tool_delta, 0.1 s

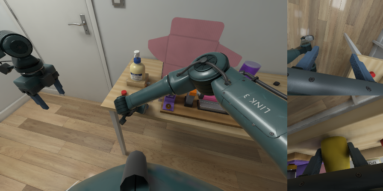R -13 498 437, 30 71 64, -91 1 42, 57. L -350 341 333, 0 100 0, 24 1 97, 74. Base. Head -3 44. Camera 520, 0 70 72, 100 0 0

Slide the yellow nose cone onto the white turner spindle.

R483498475501502501493 L500500500 B500500500
